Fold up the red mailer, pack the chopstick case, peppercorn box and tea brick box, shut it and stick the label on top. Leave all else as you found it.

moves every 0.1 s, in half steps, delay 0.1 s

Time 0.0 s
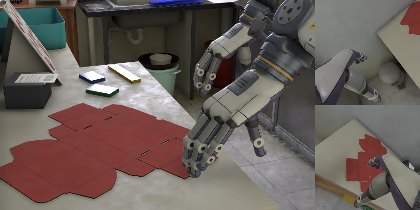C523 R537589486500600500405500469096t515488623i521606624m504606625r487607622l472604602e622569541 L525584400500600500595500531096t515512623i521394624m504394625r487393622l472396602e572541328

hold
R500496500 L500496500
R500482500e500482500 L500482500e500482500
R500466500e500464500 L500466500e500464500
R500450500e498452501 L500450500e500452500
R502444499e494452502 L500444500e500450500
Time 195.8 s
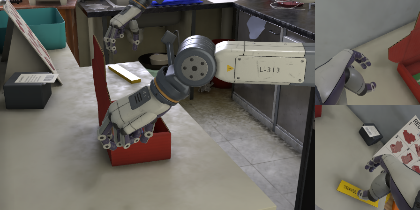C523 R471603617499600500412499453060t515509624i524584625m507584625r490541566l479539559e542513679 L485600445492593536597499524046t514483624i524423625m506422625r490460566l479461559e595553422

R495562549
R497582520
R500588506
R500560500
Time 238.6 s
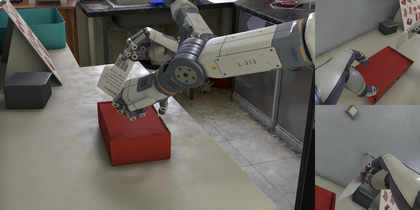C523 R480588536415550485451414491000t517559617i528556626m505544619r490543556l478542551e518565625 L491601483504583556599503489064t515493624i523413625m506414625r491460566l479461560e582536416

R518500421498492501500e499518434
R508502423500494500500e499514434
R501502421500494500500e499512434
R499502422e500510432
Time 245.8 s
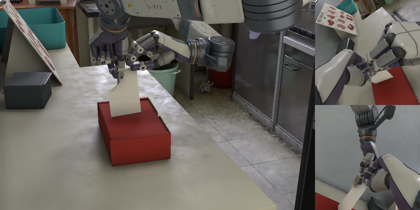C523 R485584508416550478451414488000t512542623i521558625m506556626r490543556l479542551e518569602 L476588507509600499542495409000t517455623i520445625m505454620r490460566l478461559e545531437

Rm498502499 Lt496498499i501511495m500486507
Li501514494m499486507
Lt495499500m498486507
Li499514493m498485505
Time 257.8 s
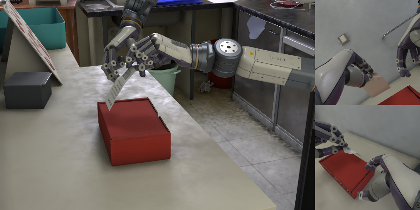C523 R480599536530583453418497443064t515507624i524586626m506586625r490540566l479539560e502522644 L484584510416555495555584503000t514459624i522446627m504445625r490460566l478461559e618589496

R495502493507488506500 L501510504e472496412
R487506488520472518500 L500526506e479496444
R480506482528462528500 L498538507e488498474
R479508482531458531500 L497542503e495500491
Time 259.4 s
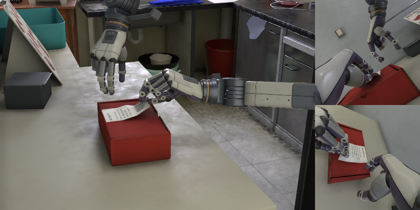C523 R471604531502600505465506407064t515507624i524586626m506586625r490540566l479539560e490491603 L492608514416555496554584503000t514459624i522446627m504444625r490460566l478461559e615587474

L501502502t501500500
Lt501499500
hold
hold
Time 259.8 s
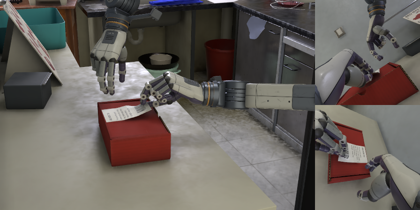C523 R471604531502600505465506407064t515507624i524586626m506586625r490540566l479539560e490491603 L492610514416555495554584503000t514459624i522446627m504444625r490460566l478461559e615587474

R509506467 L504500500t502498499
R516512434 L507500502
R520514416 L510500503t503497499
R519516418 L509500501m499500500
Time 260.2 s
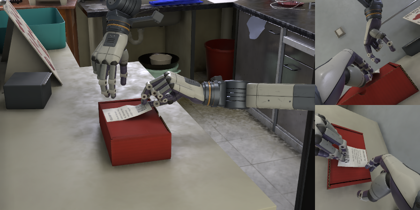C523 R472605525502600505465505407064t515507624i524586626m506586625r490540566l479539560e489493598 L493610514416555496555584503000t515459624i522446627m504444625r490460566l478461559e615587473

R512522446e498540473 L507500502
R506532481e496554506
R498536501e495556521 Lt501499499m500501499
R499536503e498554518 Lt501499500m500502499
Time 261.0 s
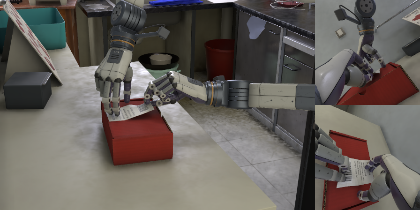C523 R475611513501600503465503406062t515507624i524584625m506584624r490540566l479539560e489507595 L494609514416554495554584503000t516459624i522446627m504445625r490460566l478461559e616587473

Ri500504500m500504502 Lm500499501
Ri500505500m500505502 L495500498502500493500t499515500i501488499m502489500
Rm500506502 L492496496503500480500t499518500i502487499m502489500
Ri499506500 L490492497506498470500t499519499i502485500e526504548
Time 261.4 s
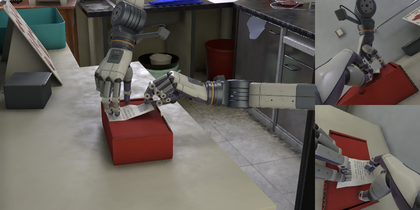C523 R475611513500600502465502406062t515507624i524584625m506584624r490540566l479539560e489507596 L494609514417556496556583503003t516461624i522445627m505442625r490460566l478461559e617587474

L492488496507498467500t498513499i501495499e515502535
Ri499506501m499507503 L492490496509500467500t499508499e492502503
L490494497508502465500t500500501
R500524504m500506503 L489500500508502463500t500494501i500501500
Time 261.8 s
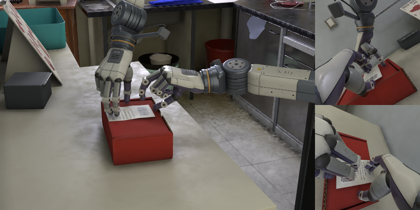C523 R475611514500600502465502406063t515507624i523586625m506585624r490540566l479539560e489508596 L494608514430572498571570508032t515480623i524433625m506434625r490460566l478461559e619588480

Rm500507502 L491504499508500463500t500493501
Ri500506500 L493504498508500463500
Rm500508502 L497506499508500463500
Ri501506499 L503506501508500463500
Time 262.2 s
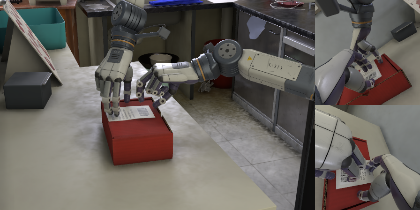C523 R475611514500600502465502406063t515507624i523585626m506585625r490540566l479539560e489508596 L494608514450586503586550511025t515474624i524434625m506434625r490460566l478461559e610587472

Rm500508502 L511508502508500465500
Ri501506499 L520504503508500465500
Rm500509503 L527502505508500465500
Ri500501500m500510503 L525500505507500472500
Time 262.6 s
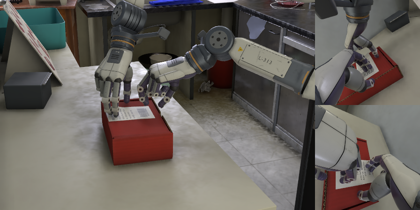C523 R475611513500600502465502406065t515507624i524590625m506584624r490540566l479539560e489508596 L497609515469595508595530513025t515473624i524434625m506434625r490460566l478461559e603587470

Ri500499500
Ri500496500m500511503 L500502500
Ri500495500
Rm500512503
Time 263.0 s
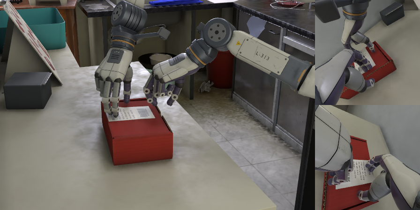C523 R475611513500600502465502406065t515507624i524591625m506584624r490540566l479539560e489508596 L502609516483598511598515514025t515473624i524434625m506434625r490460566l478461559e601587470

Ri499497501
Rm500513503
L495502498
Ri499498500m500514503 L492504496
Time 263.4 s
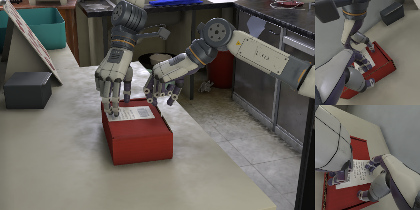C523 R475611514500600502465502406064t515507624i524587626m506585625r490540566l479539560e489508596 L502609516483598511598515514025t515473624i524434625m506434625r490460566l478461559e601587470

hold
Ri500497500 L492504496
Ri500498500m500515503
hold
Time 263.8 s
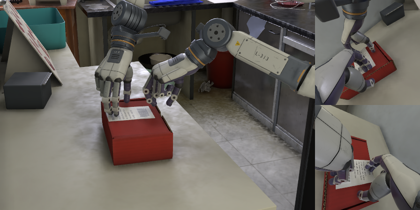C523 R475611514500600502465502406063t515507624i523586626m506585625r490540566l479539560e489508596 L501609516483598511598515514025t515473624i524434625m506434625r490460566l478461559e601587470

Rt500501500i500498500m500511503 Lt500502500i500498500m500498500
R500520506t500512500i500488500m500491502 L497494492t500513500i500486500m500486500
R500510506m500489501e500488489 L499478481t500519500i500480500m500480500e494494479
R501500508507502495500t500512500i500488500m500488500e500488496 L500468472501502497500t500517500e493490469
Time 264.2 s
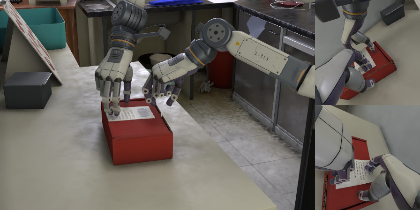C523 R475611514500600502465502406059t515510624i523582626m507585626r490540566l479539560e489508596 L501609516483598511598515514031t515476624i524430625m506430625r490460566l478461559e601587470

R502494510507506495500t500510500m499486499e500492504 L501466468503504497500m500492500
R500488506507512495500t500509500i500494500e500498506 L496476461509508497500
R500484500505518496500t500503500i500495500m500494500e500510513 L487490447518512496500
R499486498505522496500t500503500m500496500e500512513 L478502436527518492500
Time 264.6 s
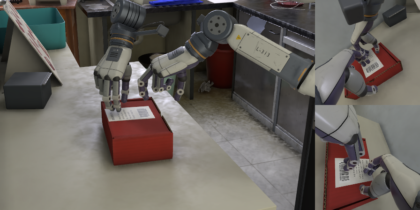C523 R475609515502600506461506408031t515524625i523570626m506570625r490540566l479539560e489507598 L501603510485598514598513511064t515493624i524414625m507414625r490460566l478461559e600584463

R497490497508524497500t500503499i500497499m500497499l500500499 L474508429531522491500
R492490496508526497500t500510498i500495499m500495498r500500498l500500498 L470508426533522492500
R496492495508528497500t500501500i500501500m500499500r500500501l500501500 L471510428533520492500
R497492499508530497500r500500501l500500501 L472510431533520492500
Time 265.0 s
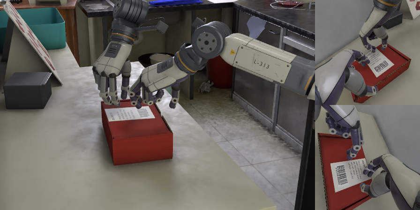C523 R474607514506599509447511416022t515529624i523565625m506566625r490540566l479539559e489508598 L497604497494594535600507499065t515493624i524414625m507414625r490460566l478461559e599576446

R497492497508528497500m500502501r500500501l500500501 L474512435531520491500
R495494498507528495500i500501500 L479520448525514493500
R494492496507530495500 L489530470516508496500
R495492498508530497500 L497540491
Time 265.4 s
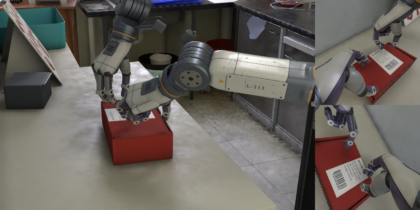C523 R474605514510599513431516429024t515528624i523567625m506566625r490540566l479539560e489509596 L492606485504585553599503488065t515493624i524414625m507414625r490460566l478461559e594569437

R497492499508528497500 L500542500
R497508497506520498500 L501534502
R493532494502510499500e503538486 L504526500
R493546494e505550496 Lm498498502
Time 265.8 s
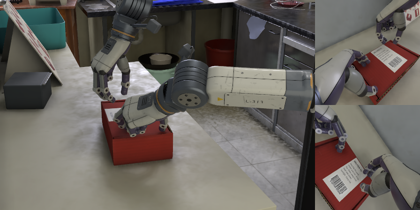C523 R473604514515598515420521444024t515528624i523566625m506566625r490540566l479539560e489509592 L491611483504583556599505487064t515493624i524414625m508415624r490460566l478461559e594570439

R499540498 Lm497498502
R516524503
R540512509 Lm497496503
R557512515 Lm496496503
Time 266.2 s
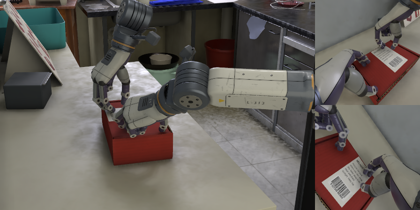C523 R474610513515598514419520445023t515528624i523565625m506566625r490540566l479539560e490516592 L491612483503583556599506487064t515493624i524414625m509416624r490460566l478461559e594570439

R559512516e499500509 Lm496496503
R559512516i501502501
R559510516 Lm495495503
R559510514
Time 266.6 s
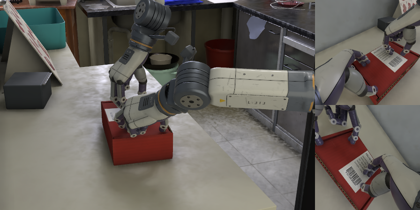C523 R485611516514598514419519445023t515527624i523565625m506566625r490540566l479539560e489516594 L491611483502583556599506487064t515493624i524414625m508415624r490460566l478461559e594570439

R554510508i501502501 Lm494495503
R542510493 Lm494494503
R526510473
R515510460e508530469
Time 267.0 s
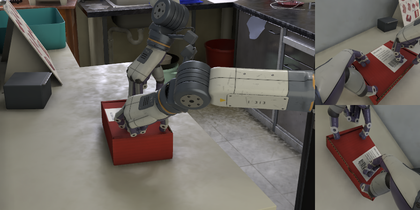C523 R495611517514598514419519445024t515527624i524565625m506566625r490540566l479539560e490518595 L491611483502583556599507487064t515493624i524414625m507415625r490460566l478461559e594570439

R507508455i501504501e509530471 Lm495493503
R488508462i501505501
R464506473i501507502 Lm495493503
R446506480i501508502 Lm495492503
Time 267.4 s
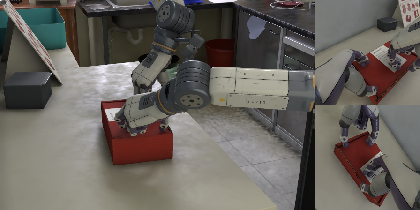C523 R497611510515598514419520445022t515527624i523562625m506566625r490540566l479539560e491523589 L492611483502583556599507486064t515493624i524414625m506415625r490460566l478461559e594570439

R436506483i501509502
R432506485i501510502
R431506487m500501501e500496489 Lm495492502
R433508486i501511502e501496485
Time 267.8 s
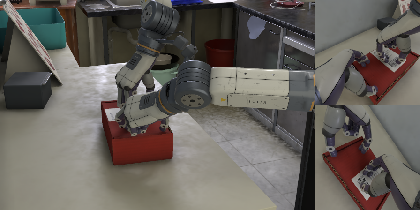C523 R487611506515598514419520445022t515527624i523563625m506566625r490540566l479539560e491522587 L492611483502583556599507487064t515493624i524414625m506415626r490460566l478461559e594570439

R433508486m500501500e502498482
R447508490i502512502 Lm495492502
R468508495
Ri502512502
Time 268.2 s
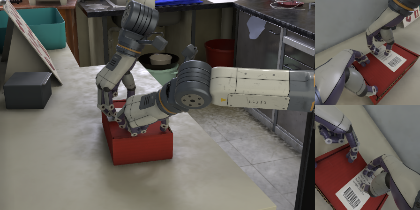C523 R476610503515598514419520445023t515527624i523564625m506566625r490540566l479539560e492522585 L492611483502583556599507487064t515493624i524414625m506414626r490460566l478461559e595570439

Ri501512502 Lm495491501
Ri501512502
R492502503t500493500i501520501m500507500 L502518499
R497472514500502500500t500481500i501532499m500519500 L505488492497500492500
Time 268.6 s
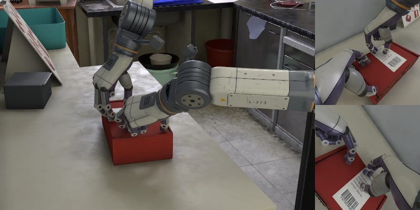C523 R475610503515598514419520445024t515527624i524565625m506567625r490540566l479539560e492522585 L492611483502583556599507486064t515493624i524414625m506414625r490460566l478461559e595570439

R499444532497502503500t500481500i500536497m500518500 L508458482493498494500
R503444565488504509500i499515498 L509448467485494501500m497496501
R510464596481506513500i499495500e494476622 L514456458477492506500m503505499
R515482616478510515500i500487502e506494636 L519472453472490510500m505507499
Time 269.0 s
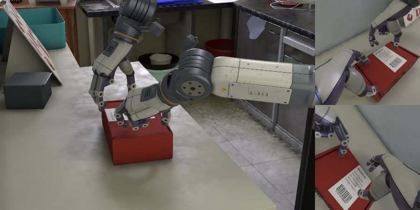C523 R474602509512599511418516445069t515509625i524600624m506585625r490540566l479539560e489516594 L493605480502585552599505488069t515493624i524414625m501406627r490460566l478461559e597567434

R512490617476510515500i500490501e521508642 L515478449470488511500m504507499
R509494616476508515500e536516649 L513484444470488511500
R510494618476508515500i500498500e551518650 L512486440469488514500
R513494617476508515500e566520644 L514486441469488514500
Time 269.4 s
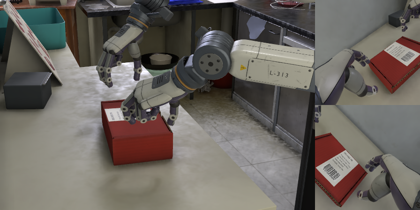C523 R476599532501600494414498450064t515507624i524587625m506586625r490540566l479539560e492517623 L496600469492594533599510494065t515493624i524414625m506413626r490460566l478461559e603563429

R513494608480508514500e573520627 L515486449473490512500
R509496569486506509500e550510577 L510490469481494507500
R502500527495502504500
hold
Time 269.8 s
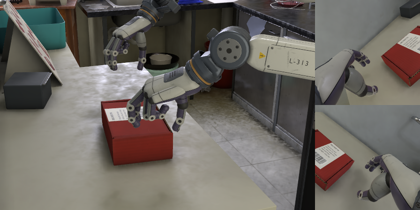C523 R478597551491598480412483456064t515507624i524586625m506586625r490540566l479539560e504520647 L499597458483597515598517498065t515493624i524414625m506413626r490460566l478461559e610560427

R497504497 L497504497
hold
hold
hold
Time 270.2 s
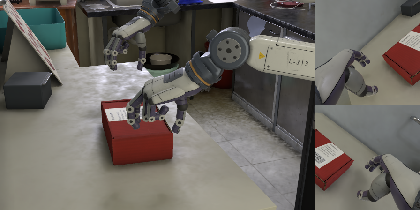C523 R477598551491598480412483455064t515507624i524586625m506586625r490540566l479539560e505520648 L498598458483598514599517498065t515493624i524414625m506413626r490460566l478461559e610560427

L503500503
R500502500 L505500502
hold
hold
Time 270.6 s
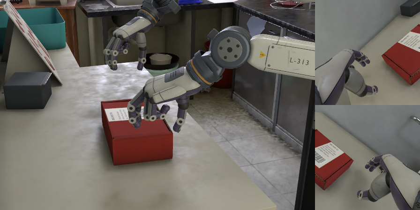C523 R477598551491598480412483455064t515507624i524586625m506586625r490540566l479539560e505520648 L499598458483598514599517498065t515493624i524414625m506413626r490460566l478461559e610560427

hold
hold
hold
L500500500
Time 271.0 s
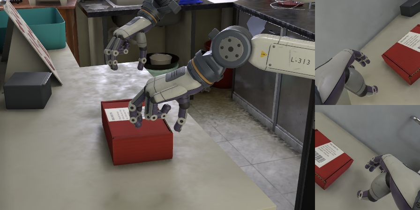C523 R478598552491598480412483455064t515507624i524586625m506586625r490540566l479539560e505520648 L499598458483598514599517498065t515493624i524414625m506413626r490460566l478461559e610560427

hold
hold
hold
hold
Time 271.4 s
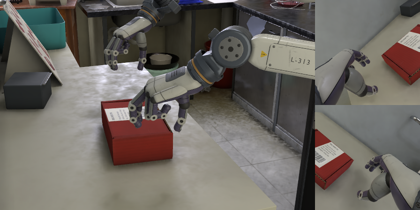C523 R478598552491598480412483455064t515507624i524586625m506586625r490540566l479539560e505520648 L499598458483598514599517498065t515493624i524414625m506413626r490460566l478461559e610560427

hold
hold
hold
hold
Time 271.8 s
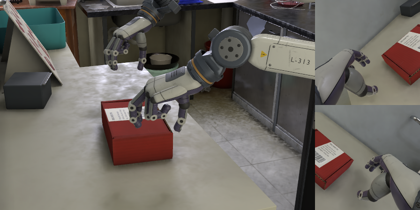C523 R478598552491598480412483455064t515507624i524586625m506586625r490540566l479539560e505520648 L499598458483598514599517498065t515493624i524414625m506413626r490460566l478461559e610560427

hold
hold
hold
hold
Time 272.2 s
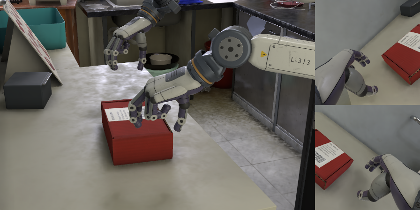C523 R478598552491598480412483455064t515507624i524586625m506586625r490540566l479539560e505520648 L499598458483598514599517498065t515493624i524414625m506413626r490460566l478461559e610560427

done
